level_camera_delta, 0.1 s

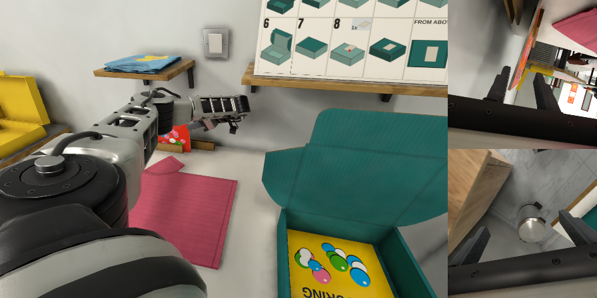R 371 342 -121, 0 100 0, -62 0 79, 110. L -117 340 653, -81 48 35, -35 8 -93, 38. Base. Head 52 35. Camera 1270, 0 57 82, 100 0 0

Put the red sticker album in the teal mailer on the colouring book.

R500500500 L497502508497494502500 B500500500 E499500
